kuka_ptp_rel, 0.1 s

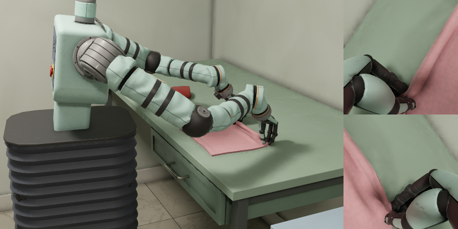R joints 55 31 -40 73 61 -72 39, 627 -133 814, -3 -1 -100, 94 35 -4, 3, tips 14 29 105, 18 48 107, 3 43 107. L joints 62 30 -56 78 56 -78 73, 601 75 814, -4 1 -100, -99 15 4, 2, tips 13 -30 105, 18 -45 106, 3 -45 106. Torso joints 234. Base. Camera -73 -1510 1445, 24 91 -33, 97 -25 0

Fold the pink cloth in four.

R: PTP_REL {A1 0.03, A2 -0.03, A3 -0.01, A4 -0.09, A5 0.00, A6 0.03, A7 -0.04}
R: GRIP(0.0)
R: SET_thumb({thumb_x 0.2, thumb_y 4.9, thumb_z -2.0})
R: SET_index({index_x -0.1, index_y -3.7, index_z -1.2})
R: SET_middle({middle_x 0.4, middle_y -1.5, middle_z -0.9})
L: PTP_REL {A1 0.01, A2 -0.02, A3 0.00, A4 -0.07, A5 0.01, A6 0.05, A7 -0.05}
L: GRIP(0.0)
L: SET_thumb({thumb_x 0.7, thumb_y -1.4, thumb_z -1.2})
L: SET_index({index_x 0.5, index_y 0.4, index_z -1.1})
